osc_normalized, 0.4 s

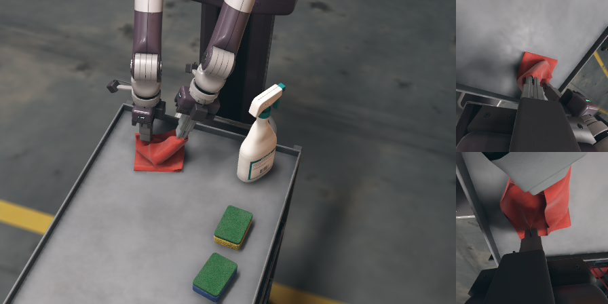R 576 -42 845, 4 -2 -100, 99 13 4, 2. L 584 59 902, 22 -30 -93, 39 -85 37, 3. Camera 1624 419 2096, -64 -15 -75, -29 95 6

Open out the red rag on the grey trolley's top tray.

[0.046, -0.064, 0.207, -0.153, -0.278, 0.285, 0.89, 0.043, 0.058, 0.098, 0.163, 0.018, -0.090, 0.89]
